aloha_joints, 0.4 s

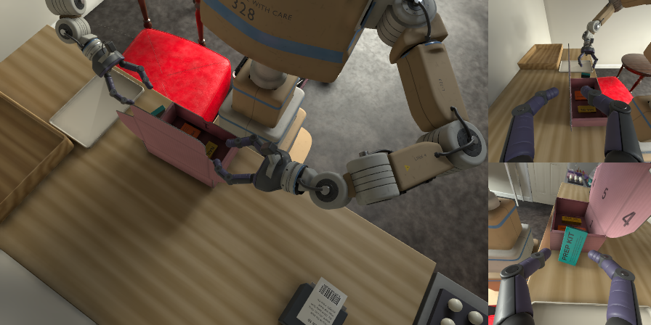R joints 71 78 -110 102 -15 43 122, 321 -272 101, 13 89 -43, 99 -8 14, 60, tips 0 -38 146, 0 38 146. L joints 78 44 -69 92 -48 35 151, 438 79 290, -2 -92 -39, -100 2 0, 35, tips 0 26 146, 0 -25 146. Torso joints 509. Base. Camera 698 216 945, -37 -13 -92, -48 88 6
[1.370, 0.766, -1.196, 1.613, -0.841, 0.605, 2.637, 0.28, 0.000, 0.026, 0.146, 0.000, -0.025, 0.146, 1.248, 1.357, -1.921, 1.777, -0.254, 0.756, 2.137, 0.47, 0.000, -0.038, 0.146, 0.000, 0.038, 0.146, 0.509, 0.000, 0.000, 0.000]

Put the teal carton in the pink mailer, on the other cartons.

[1.370, 0.766, -1.196, 1.612, -0.841, 0.605, 2.637, 0.28, 0.000, 0.026, 0.146, 0.000, -0.026, 0.146, 0.870, 1.268, -1.879, 1.653, 0.274, 0.781, 2.420, 0.47, 0.000, -0.038, 0.146, 0.000, 0.038, 0.147, 0.509, 0.000, 0.000, 0.000]
